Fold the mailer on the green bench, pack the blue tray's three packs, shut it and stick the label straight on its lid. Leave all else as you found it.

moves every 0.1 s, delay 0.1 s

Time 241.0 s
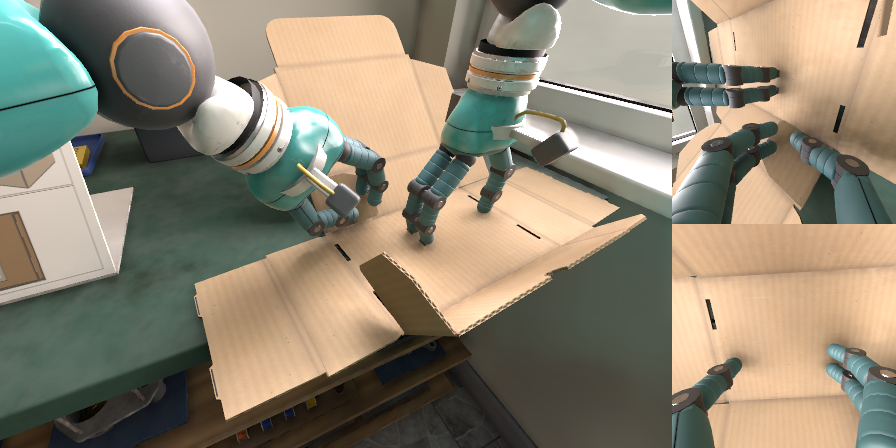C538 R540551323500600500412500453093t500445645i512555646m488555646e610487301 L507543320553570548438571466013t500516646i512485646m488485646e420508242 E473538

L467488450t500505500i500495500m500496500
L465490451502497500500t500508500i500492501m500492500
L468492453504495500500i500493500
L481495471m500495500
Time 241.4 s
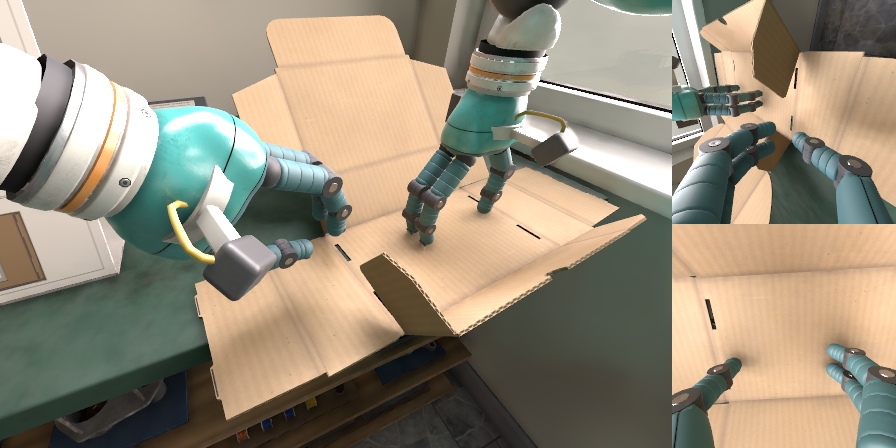C538 R540551323500600500412500453093t500444645i512554647m488555646e611487301 L495537298552569551439571466020t500519646i512482646m488482647e403508226 E473538

Rt500503501 L494498491501499500500t500502500i500498500
R501516500
hold
hold
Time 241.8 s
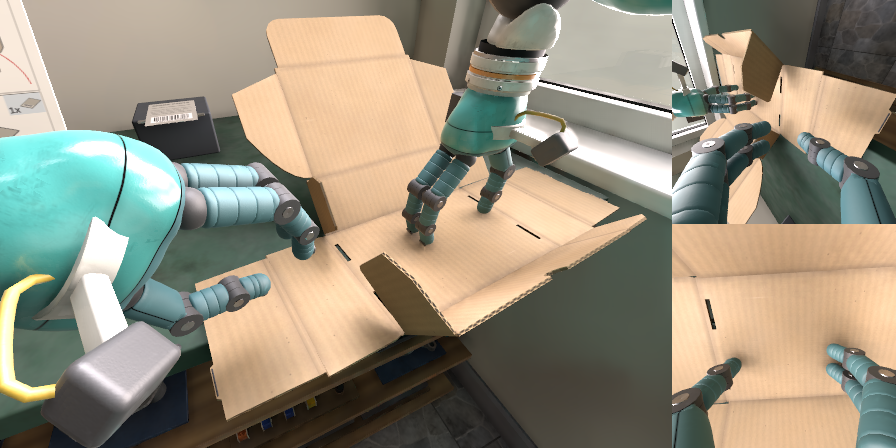C538 R540551323500600500412499453093t500444645i512554647m488555646e610487301 L490536290550567555440572467029t500524646i512478647m488477647e398509218 E473538

Rt500503501
L500502502
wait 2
Ri500499501
hold
Rt500504501
R501516501 L500501503
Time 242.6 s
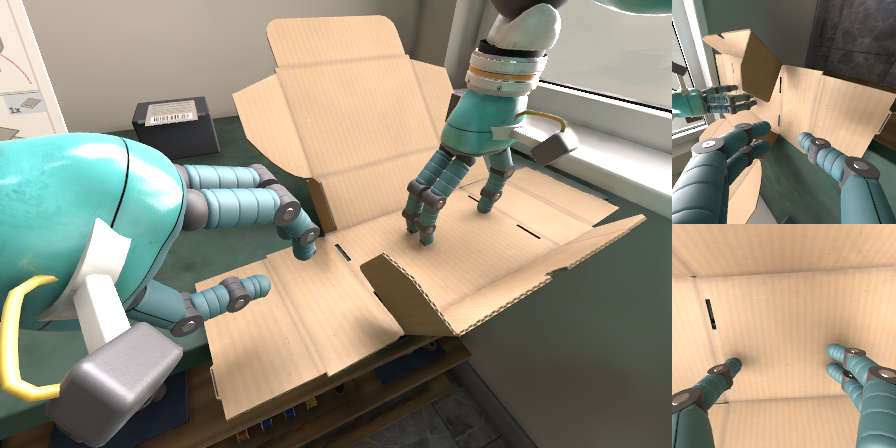C538 R540551323500600500412500453093t500444645i512554646m488555646e610487301 L490536290550567554440572467029t500524646i512478647m488477647e398509218 E473538

R501516503 L501501505 B498501501
R502516505 L502501508 B495503502
R503516508t500503501 L502501510500501500500 B493504503
R504516510501501500500 L503501512 B491505504
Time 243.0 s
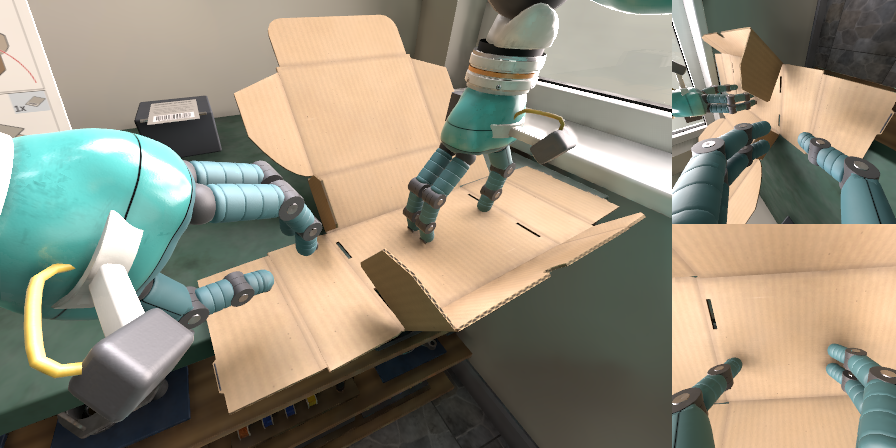C538 R540551324500600500412500453093t500445645i512555646m488555646e610487301 L490536292550567554440572467029t500524646i512478647m488477647e399509219 E473538

R505516512i500498502 L503501515 B490506505
R506516513500501500500 L504501516500501500500 B489507505
R507516514i500498502 L504501517 B488508505
R507516515501501500500 L505501518500501500500 B487508506
